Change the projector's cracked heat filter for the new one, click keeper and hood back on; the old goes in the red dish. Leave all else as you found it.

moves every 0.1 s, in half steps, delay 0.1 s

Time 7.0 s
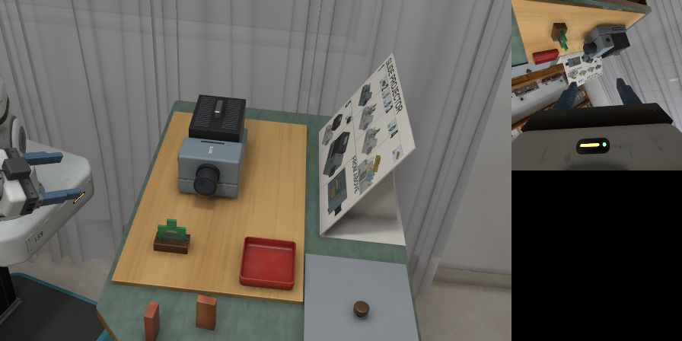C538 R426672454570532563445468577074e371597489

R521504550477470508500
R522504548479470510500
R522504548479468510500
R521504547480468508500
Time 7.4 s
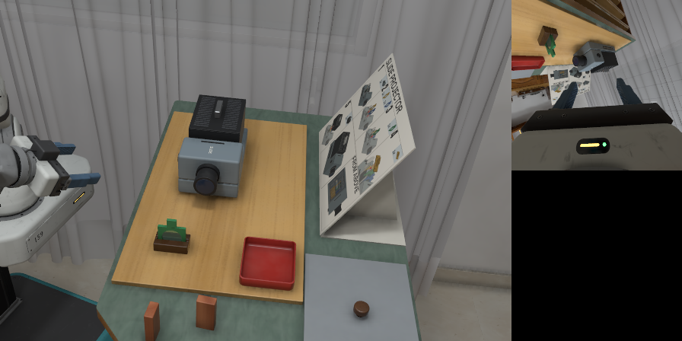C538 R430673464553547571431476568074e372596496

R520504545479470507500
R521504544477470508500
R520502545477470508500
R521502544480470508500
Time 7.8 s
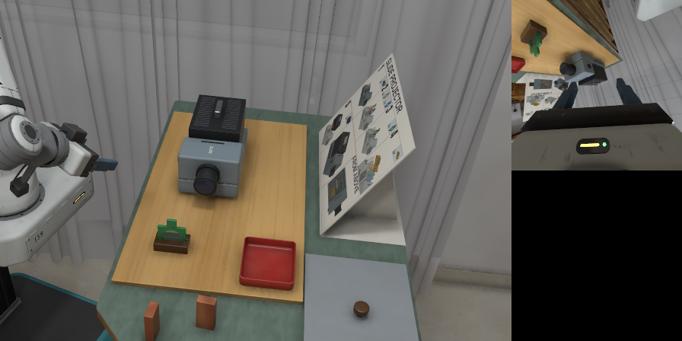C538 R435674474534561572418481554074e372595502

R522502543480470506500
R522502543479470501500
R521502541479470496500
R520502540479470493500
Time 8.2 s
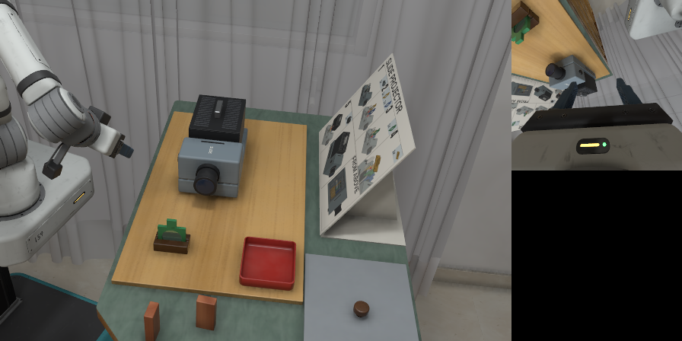C538 R439675483516572567408486538074e371595505

R522502537479468493500
R524502538480468491500
R524502538480468491500
R521502538479470493500
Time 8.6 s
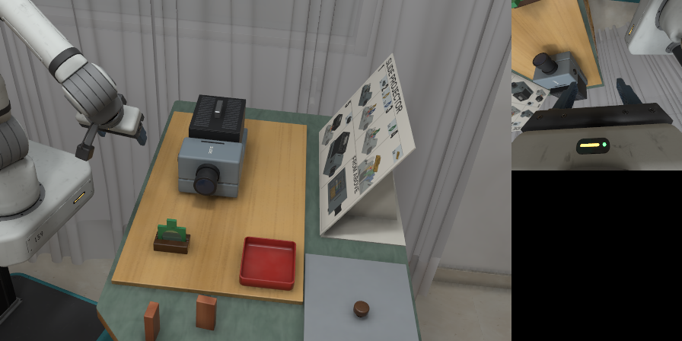C538 R444675491506581558402495517074e369595508

R524500538479470493500
R524500538479470493500
R524502538479468493500
R522502537479468493500
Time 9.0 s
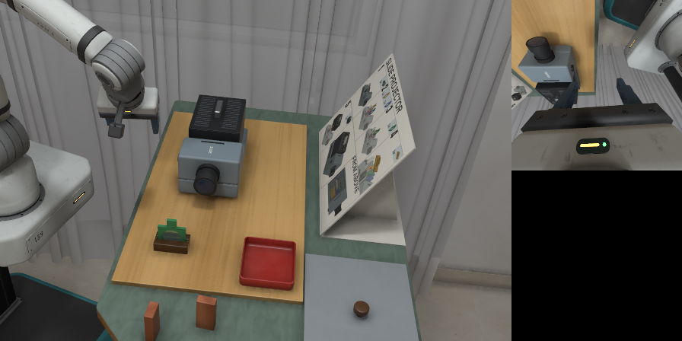C538 R449675499499589546400501495074e368595509

R525500537480470491500
R525500537482470493500
R525502537480470494500
R527500535479468493500
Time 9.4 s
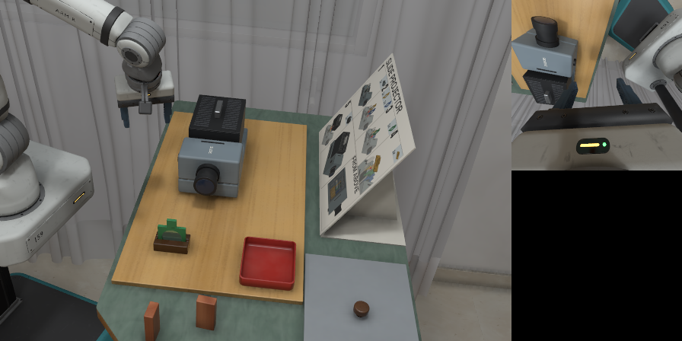C538 R454676506495595532404504472074e368595508

R527500535480468491500
R527500535485468487500
R528500537486470486500
R528500537486468483500
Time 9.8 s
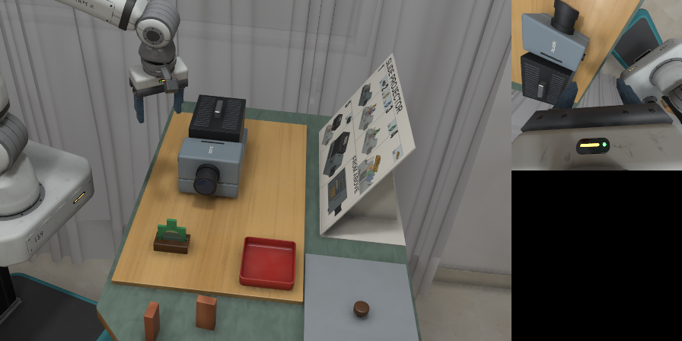C538 R459676514496598518413506451074e371595508

R528500537487468482500
R528498537489468483500
R528498537489468483500
R528498537487468484500
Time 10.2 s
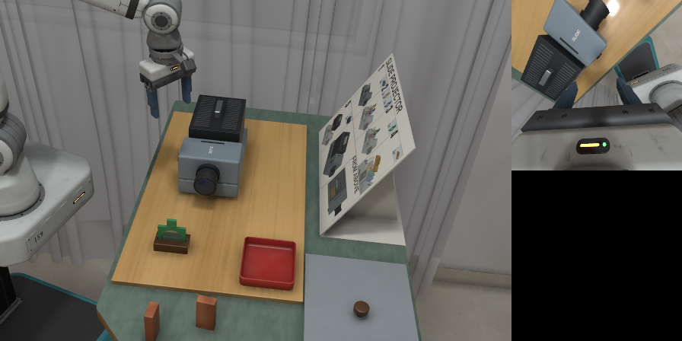C538 R465676522505600508428509432074e371595509

R528498537486468483500
R529498538487468482500
R529500538489468483500
R529500538487468484500
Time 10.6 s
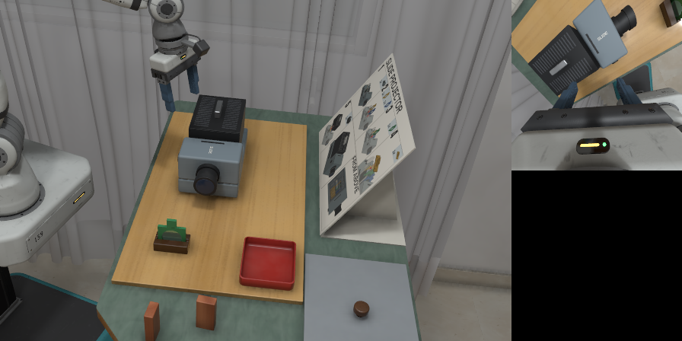C538 R471675530516599502447510416074e372595510

R529498538487468484500
R528496540489468483500
R529496538489468483500
R529498538486468483500
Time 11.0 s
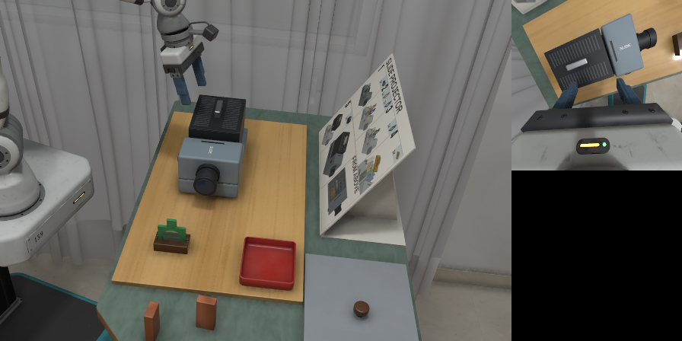C538 R477675538527596498469507405074e374595511

R528498537487472484500
R522498531490476487500
R515498521494482491500
R510498513497490494500
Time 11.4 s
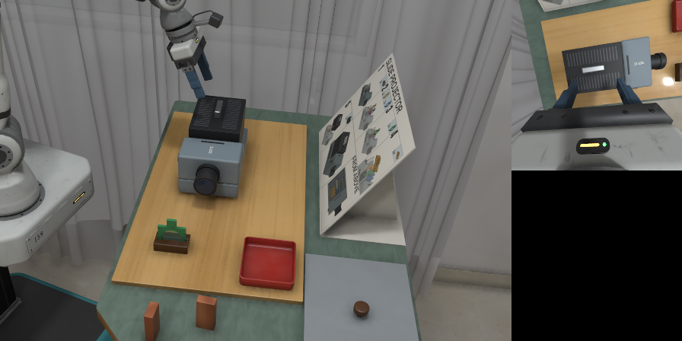C538 R482675545537593496488501401074e377595512

hold
R501500501500498497500
R501500501
R501500501500498500500
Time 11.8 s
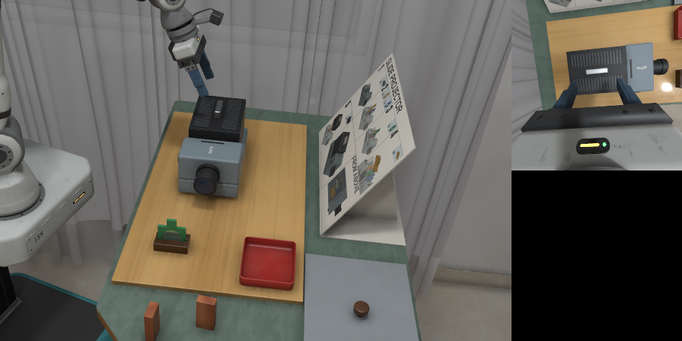C538 R483675546540592497491501400074e377595513

hold
hold
hold
R510520499
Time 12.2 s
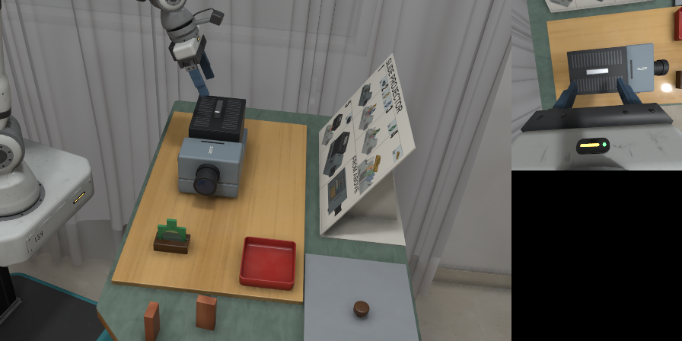C538 R483675546539592497492500400074e377596513

R523540497
R530556496499500501500
R528556497
R523548497
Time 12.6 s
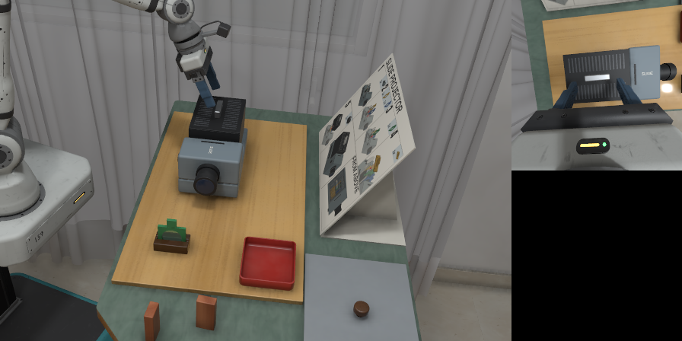C538 R488683546539592497492500400074e382596514

R516536499499500499460
R509520497499500499460
R503510500500498500460
R501502499500500500460
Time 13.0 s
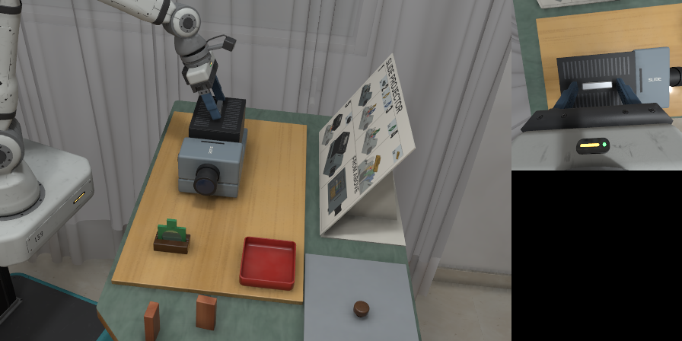C538 R490690546539592496492499400068e388597517

R500500500500500500460
R499498501500500500460
R500498500500500500490
R500498500500500500490
R500498500500500500490
hold
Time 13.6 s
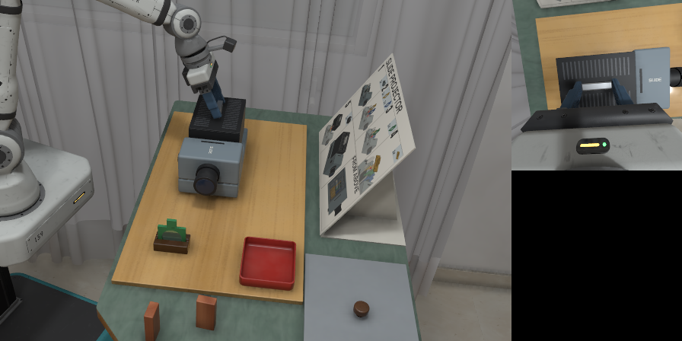C538 R490690545539592496492499400056e388597517

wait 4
R500496500
hold
hold
R499476501
R499454501
R499424501
R500408500
R506404500
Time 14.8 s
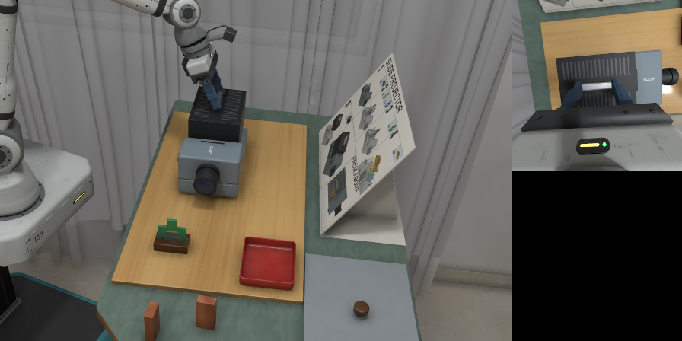C538 R490682546539592496492499400056e385597516

R514416500
R542446500
R571472500
R595498502
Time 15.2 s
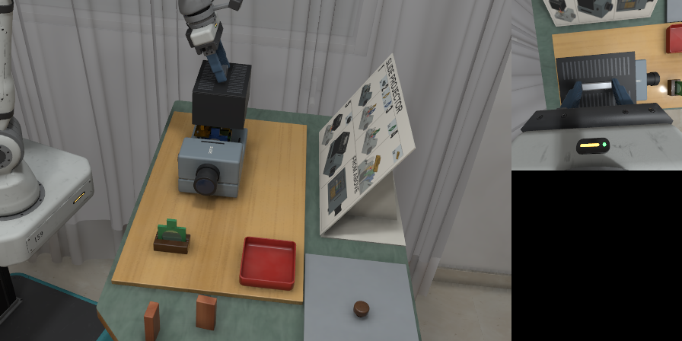C538 R494665546539592496492499400056e385597515

R603514502
R599536501
R588558500
R576576500500498497500
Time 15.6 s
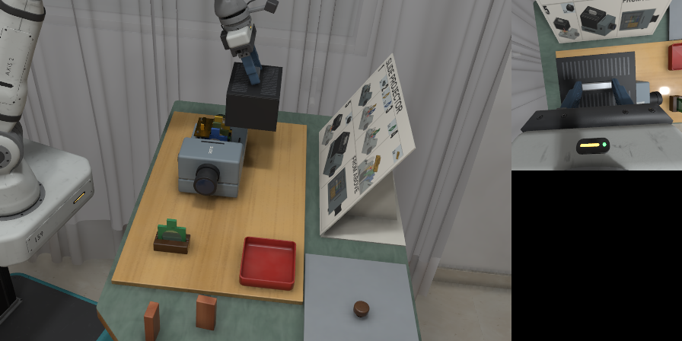C538 R514668546538592496492499400056e403602520

R564586502
R545594500
R527596499
R510582499
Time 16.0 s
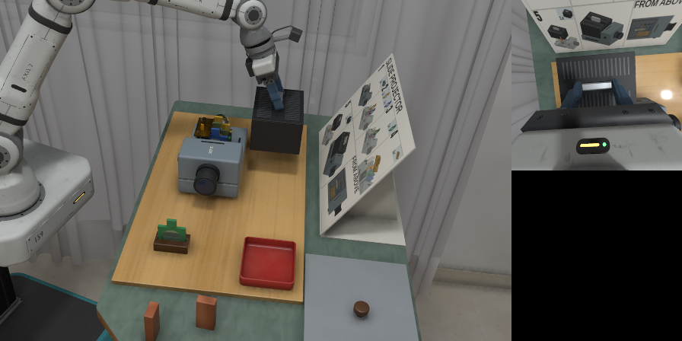C538 R528685546539592496493499400056e417609523

R501564501
R499542501
R497528500
R499512499
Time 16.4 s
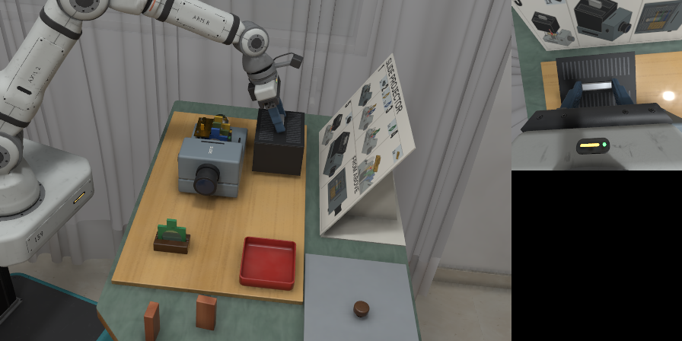C538 R529699546539592497493499400056e422612524

hold
hold
hold
R500498500500500500510
R500498500500500500508
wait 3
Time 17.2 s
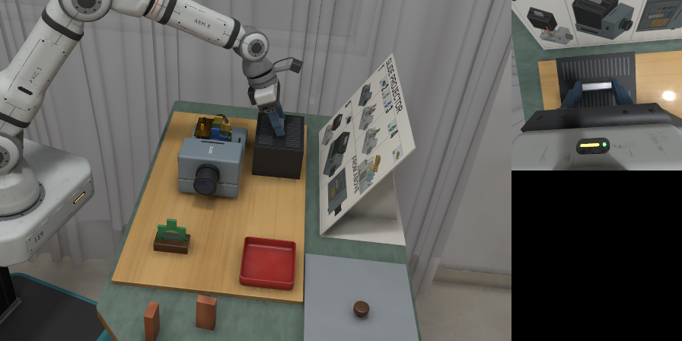C538 R529701546539592497493499400056e422612524

hold
hold
hold
R493488501
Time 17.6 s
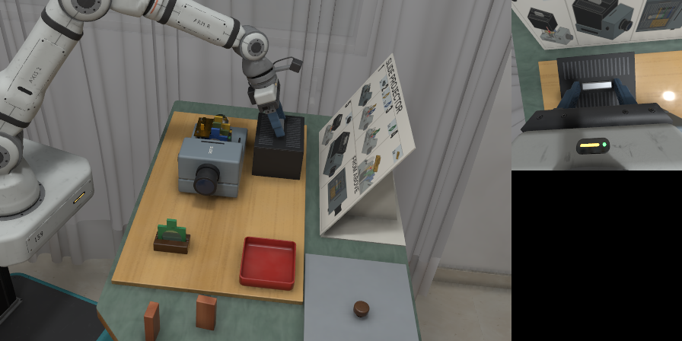C538 R529701546539592497493499400064e422612524

R482462501
R458440500
R431432495500500503500
R407440491501500504500
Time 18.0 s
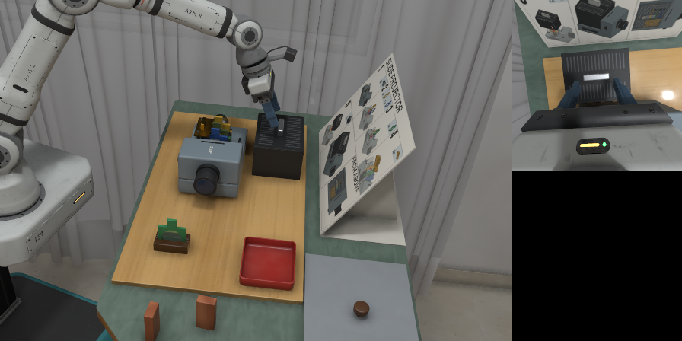C538 R523693546539592497493499400064e417609523

R394454487500500506500
R386470487500502506481
R383484487500502506500
R384492485501500507500
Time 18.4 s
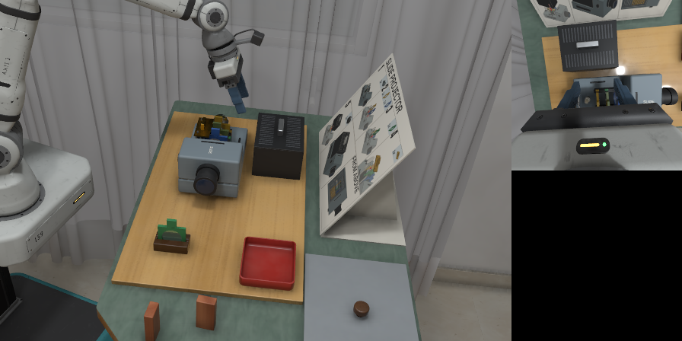C538 R502684544537593497492500400064e398600519

R390496485501500507500
R408500490
R431506493500500506500
R460512494
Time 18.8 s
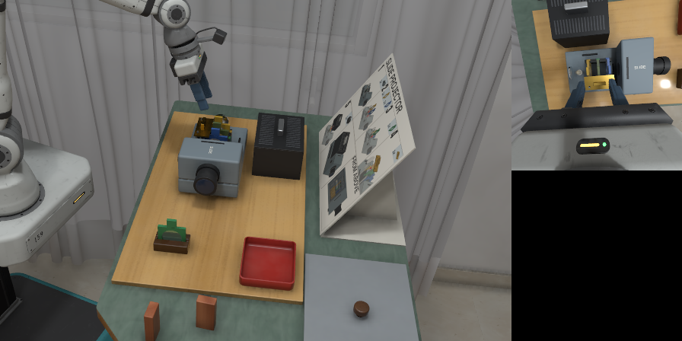C538 R481683541534594497492500400045e380596513

R487520496
R501518499
hold
hold
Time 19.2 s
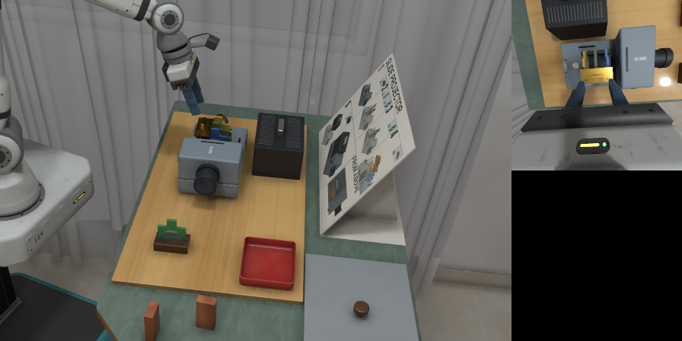C538 R478686540532595497492500400045e377596512

R500500500
hold
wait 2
R500502500
hold
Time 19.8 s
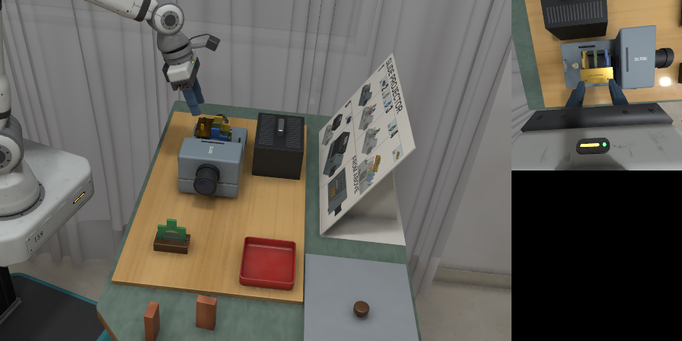C538 R478687540532595497492500400045e378596512

hold
hold
R507522499
R516542499500502500500
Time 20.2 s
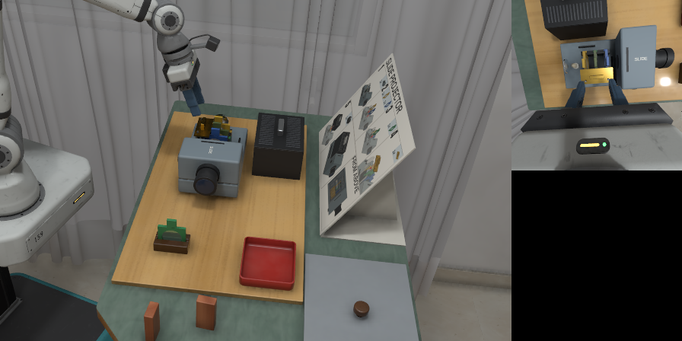C538 R478687540532595497492500400045e378596512

R518550499
R514538500499500499460
R507522499499500499460
R503510500500500500460
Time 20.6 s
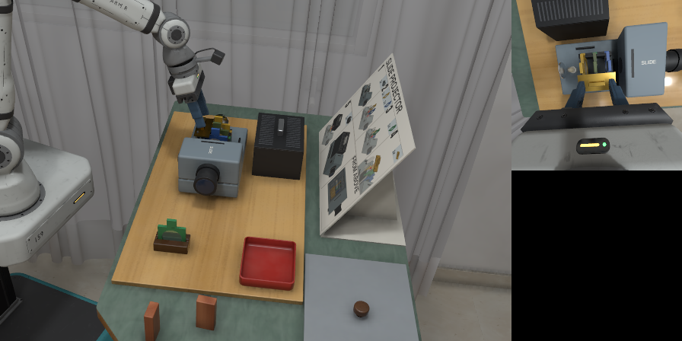C538 R481695540532595497492499400045e384596514

R500504500500500500461
hold
hold
hold
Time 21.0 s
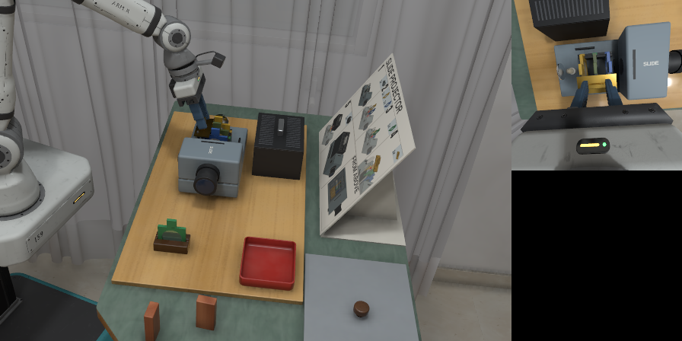C538 R482697540533594497492499400031e385597515

hold
R500482500
R499466496
R496458484
R493466467
R492478438
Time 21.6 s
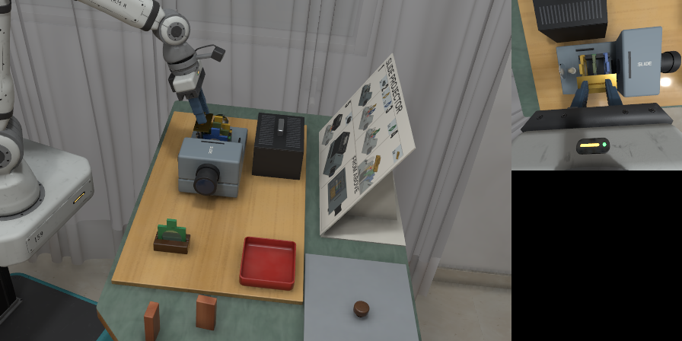C538 R481692539533594497492499400031e382596514

R486492415
R486500412
R488504425500500500500
R493510448
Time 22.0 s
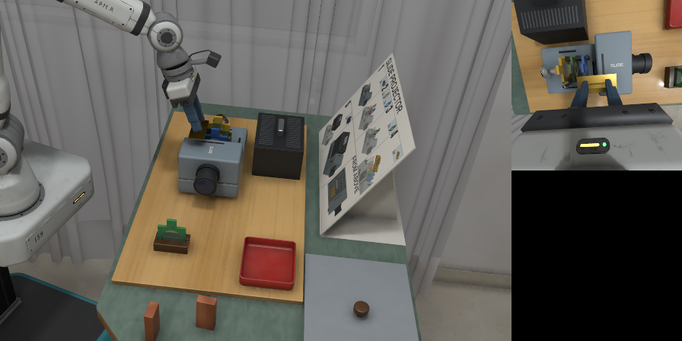C538 R479689524533595497492500400031e376595510

R496520470
R499524490
R499520499
R499512499
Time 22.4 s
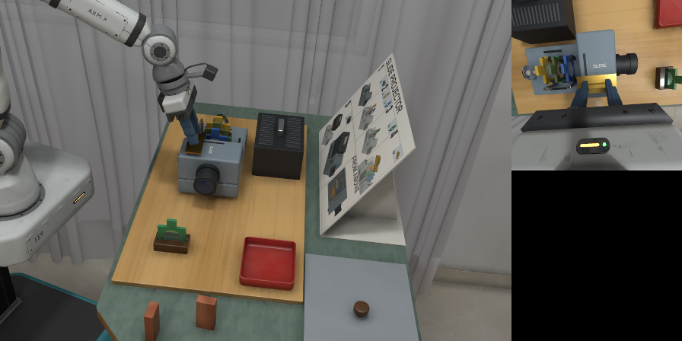C538 R478693516533594497492500400031e376595509

hold
hold
R501500501501500499510
R501500501501500499509
R500500500500500500500
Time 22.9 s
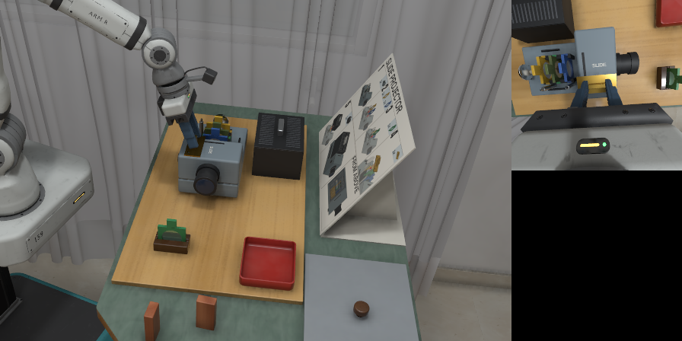C538 R478694516533594497492500400031e376595510

hold
hold
hold
hold
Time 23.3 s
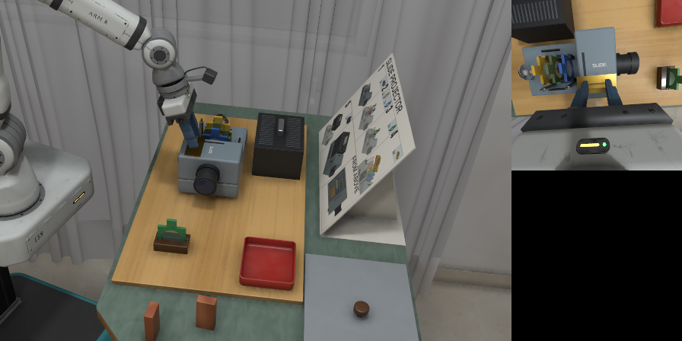C538 R478694516533594497492500400031e376595510

hold
R499496501
R494478503
R489458508
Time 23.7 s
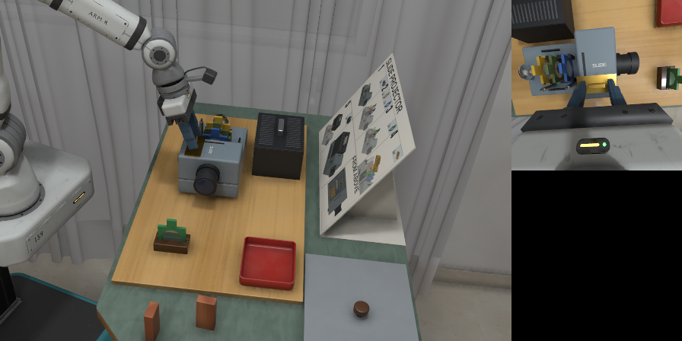C538 R478694516533594497492500400040e376595510

R496458530500500497500
R511470554
R528484579499500496500
R535492589500500494478
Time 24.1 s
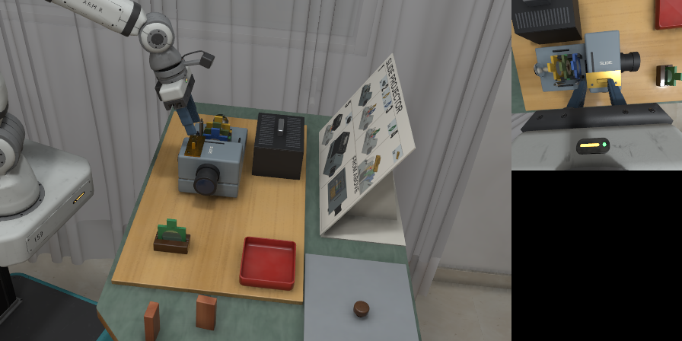C538 R478686522534594497492500400040e373595509

R532498581500500494500
R528504560500500494500
R520514531
R511518511
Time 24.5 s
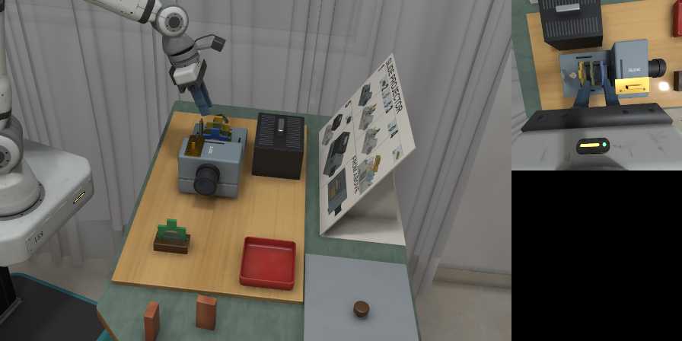C538 R484686538537593496492499400021e380596513

R506516503
R503506500
hold
hold
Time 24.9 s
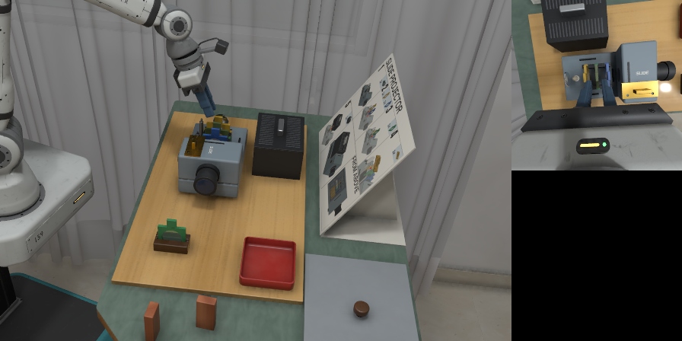C538 R486689540538592496492499400018e383596514

hold
R510520499
R517540497501500501500
R520548497
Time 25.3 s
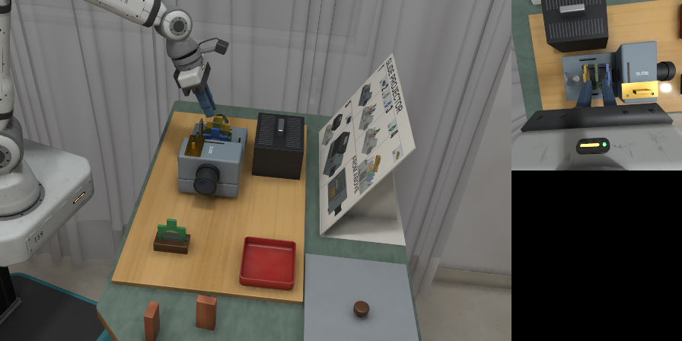C538 R486690539538592496492500400018e383596514

R517538497500500500482
R509522497
R504512499
hold
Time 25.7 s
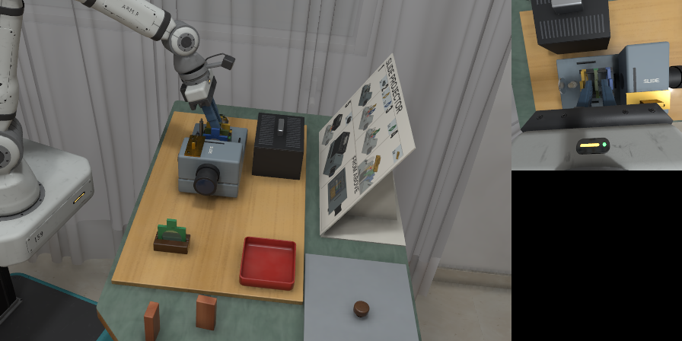C538 R490698539538593497492500400012e390598516

hold
hold
hold
hold
R500478500
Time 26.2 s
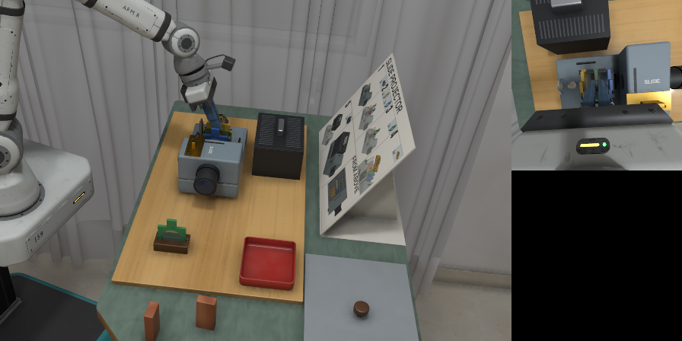C538 R490698539538592497492500400005e390598516

R500454500
R500428500
R499418499
R503414492
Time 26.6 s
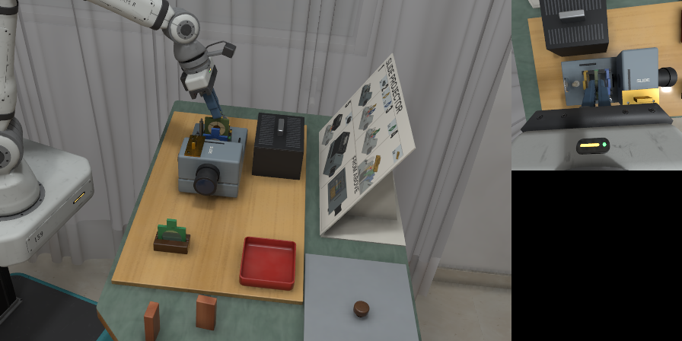C538 R490688539538592497492500400005e386597515

R507422479496500501500
R520450449486500503500
R532478421475500503500
R540498401469500503500
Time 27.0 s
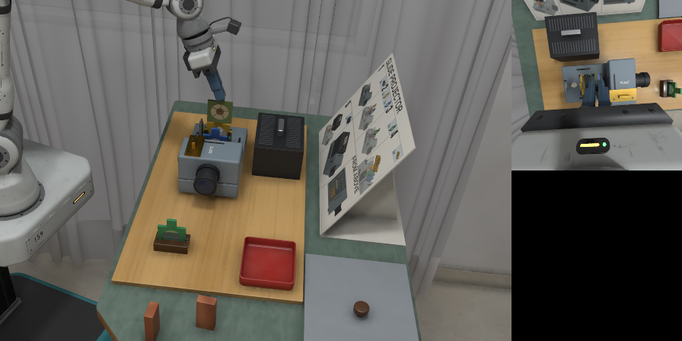C538 R493675532537593491492493401005e383596513

R542506394467500501500
R542510391467500501500
R542512388466500503500
R543516390465500501500
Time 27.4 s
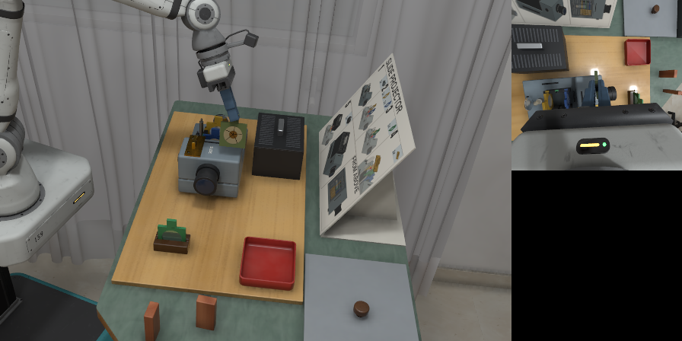C538 R501676510535589471492472404005e390598513

R542522391465500501500
R540530396467498501500
R539538400469498503500
R537550404472500503500
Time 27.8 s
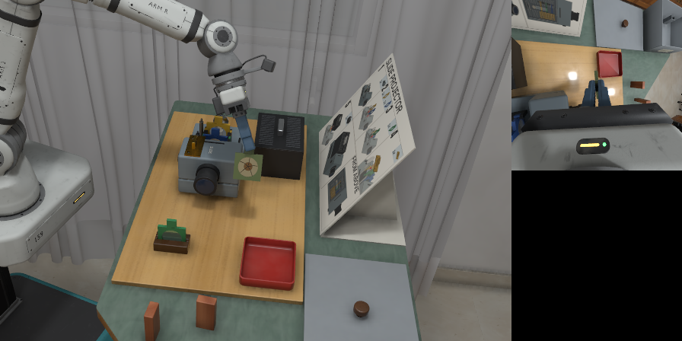C538 R510681488534581452494450413005e400600511

R536558408473500501500
R533564411475500500500
R532566415476498501500
R529564424479498501500
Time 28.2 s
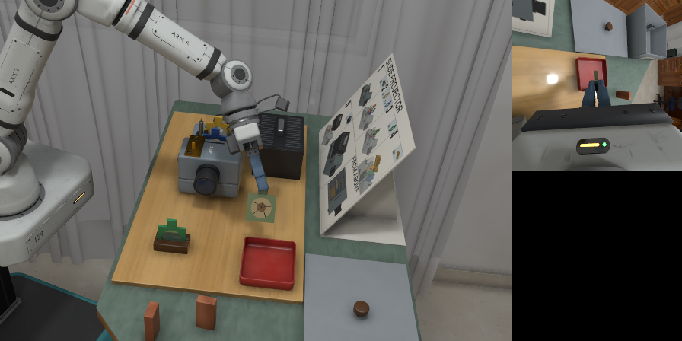C538 R517693470533571438495435424005e413606508

R526558435480498500500
R519542453484500501500
R511528469489500500500
R504514484
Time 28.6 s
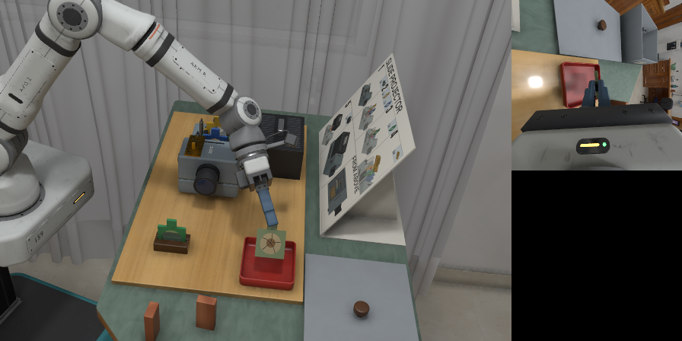C538 R522703457533563430496427432005e424613505

R501508493
hold
hold
hold
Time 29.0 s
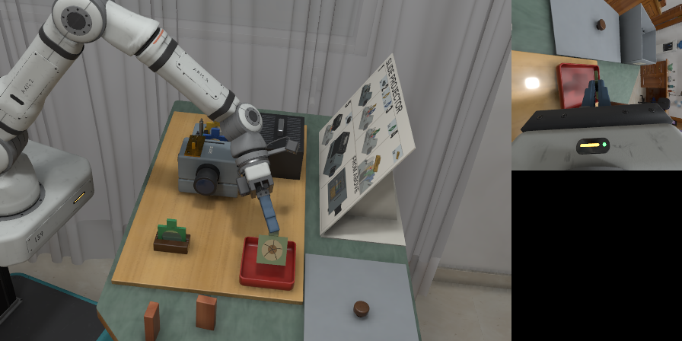C538 R522705456533562429496426433005e426614504

R499516499
R497532497
R499540496499502501500
R497534497
R499526499
